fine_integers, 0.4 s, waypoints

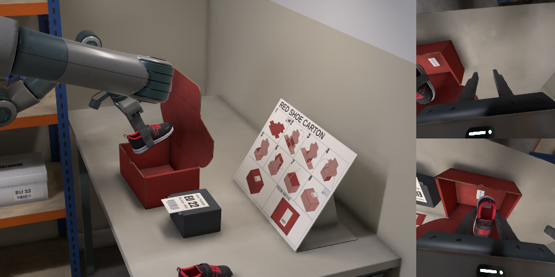R 634 25 155, 42 -4 -91, 11 99 0, 55. L 675 243 171, 42 -7 -91, 16 99 0, 44. Base. Camera -131 -1405 898, 52 75 -42, 83 -56 3
63424,2490,15529,1471,27059,-317,5489,67513,24346,17127,2151,26973,-476,4434,0,0,0

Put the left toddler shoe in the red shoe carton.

64189,5027,14832,2043,26983,-400,4438,67512,24364,17141,2154,26972,-490,4433,-21,-4,-2
